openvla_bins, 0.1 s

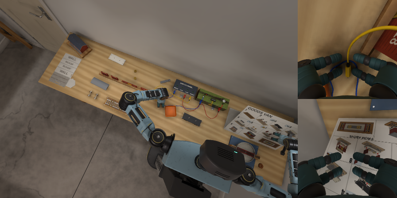R 920 274 1086, 44 5 90, -85 -31 43, 21, tips 19 -19 109, 19 19 109, -19 19 109, -19 -18 109. L 94 17 1340, -5 25 97, -1 -97 25, 21, tips 19 19 109, 19 -18 109, -19 -18 109, -19 18 109. Base. Camera 1294, 1 -25 -97

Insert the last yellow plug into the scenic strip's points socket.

128 128 128 128 128 128 49 128 128 128 128 128 128 128 128 128 128 128 128 128 128 128 128 128 128 44 128 126 128 128 130 128 128 130 128 128 126 128 128 128 128
